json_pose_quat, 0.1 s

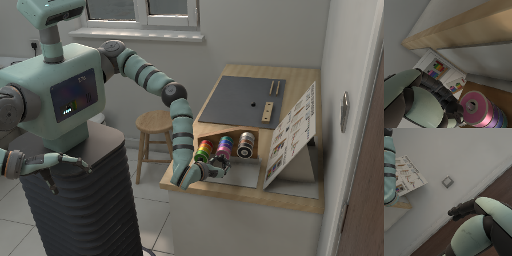R 397 -304 339, 35 36 -87, 61 61 50, 81, tips 13 -10 103, 18 89 104, 3 90 105. L 515 222 109, -28 96 3, -86 -27 44, 14, tips 13 -25 104, 17 -51 105, 4 -52 105. Base. Camera 1031 -719 875, -48 72 -51, 84 53 -5
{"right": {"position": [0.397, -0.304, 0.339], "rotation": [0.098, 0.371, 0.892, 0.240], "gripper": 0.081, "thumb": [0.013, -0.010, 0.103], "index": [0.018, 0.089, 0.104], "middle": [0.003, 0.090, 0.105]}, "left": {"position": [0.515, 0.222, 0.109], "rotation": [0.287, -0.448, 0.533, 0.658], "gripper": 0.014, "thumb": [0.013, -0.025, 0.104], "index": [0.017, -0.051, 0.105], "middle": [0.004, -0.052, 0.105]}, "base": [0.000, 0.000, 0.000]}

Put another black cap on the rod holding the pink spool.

{"right": {"position": [0.398, -0.304, 0.339]}, "left": {"position": [0.514, 0.232, 0.094], "rotation": [0.291, -0.446, 0.529, 0.661], "gripper": 0.000, "thumb": [0.015, -0.044, 0.097], "index": [0.017, -0.037, 0.099], "middle": [0.004, -0.047, 0.103]}}
